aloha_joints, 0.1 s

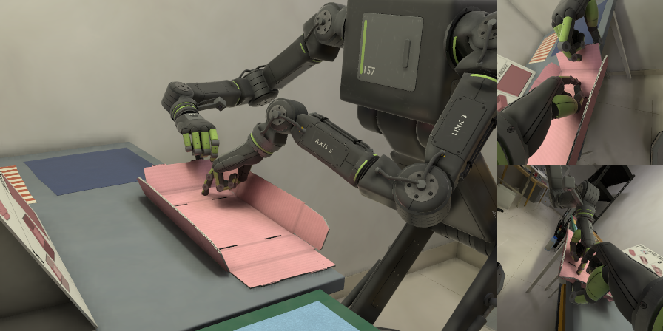R joints 10 53 -15 99 116 -69 -76, 393 -219 47, 7 48 -88, 13 87 48, 27, tips 16 17 107, 16 76 108, 6 44 75, -10 40 66, -21 39 59. L joints 39 9 -64 104 26 -75 25, 399 -113 8, 2 -4 -100, -66 75 -4, 0, tips 33 -78 94, 29 -110 121, 5 -40 64, -10 -37 58, -22 -38 55. Torso joints 371. Base. Camera 981 828 438, -53 -79 -31, -84 54 3
[0.684, 0.149, -1.118, 1.814, 0.447, -1.301, 0.431, 0.00, 0.033, -0.078, 0.094, 0.029, -0.110, 0.121, 0.005, -0.040, 0.064, -0.010, -0.037, 0.058, -0.022, -0.038, 0.055, 0.179, 0.933, -0.264, 1.733, 2.031, -1.198, -1.321, 0.29, 0.016, 0.017, 0.107, 0.016, 0.076, 0.108, 0.006, 0.044, 0.075, -0.010, 0.040, 0.066, -0.021, 0.039, 0.059, 0.371, 0.000, 0.000, 0.000]

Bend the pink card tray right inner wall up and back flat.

[0.689, 0.141, -1.125, 1.793, 0.456, -1.320, 0.427, 0.00, 0.034, -0.079, 0.095, 0.029, -0.105, 0.123, 0.005, -0.040, 0.064, -0.010, -0.038, 0.058, -0.021, -0.038, 0.055, 0.185, 0.930, -0.267, 1.726, 2.029, -1.200, -1.323, 0.28, 0.016, 0.019, 0.106, 0.016, 0.076, 0.108, 0.006, 0.044, 0.075, -0.010, 0.040, 0.066, -0.021, 0.039, 0.059, 0.371, 0.000, 0.000, 0.000]
